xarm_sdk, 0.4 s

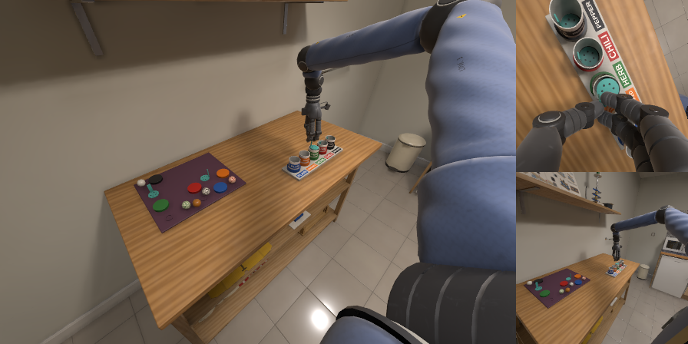R 810 -630 124, -12 -6 -99, -97 24 10, 0, tips 0 -8 175, 15 7 177, -15 4 177. Base. Head -24 40. Camera 134 -42 627, 70 -31 -64, -41 -91 0
arm.set_servo_cartesian([810.2, -630.2, 123.9, 174.1, -4.8, -103.5])
arm.set_gripper_position(0)
arm.move_thumb(0.0, -8.3, 175.3)
arm.move_index(15.2, 7.1, 177.3)
arm.move_middle(-15.2, 3.7, 176.7)
base.move(0.0, 0.0, 0.0)
head.move(-24.2, 39.8)

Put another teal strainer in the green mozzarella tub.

arm.set_servo_cartesian([809.8, -630.5, 99.8, 174.1, -4.7, -103.5])
arm.move_thumb(0.0, -2.6, 172.9)
arm.move_index(15.2, 0.3, 174.3)
arm.move_middle(-15.2, -0.7, 174.8)
